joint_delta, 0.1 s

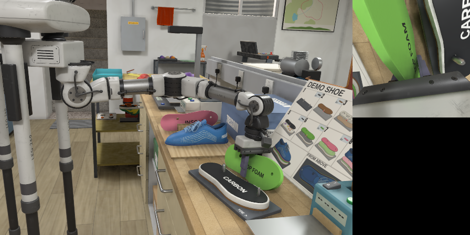R joints -21 95 95 68 -100 -88 21, 847 -146 20, -6 -3 -100, -92 -39 7, 30. Torso joints 685. Base. Camera 626 -1043 445, -2 96 -27, 100 4 4

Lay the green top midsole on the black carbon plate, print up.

R499507518502514526500540 B500500500
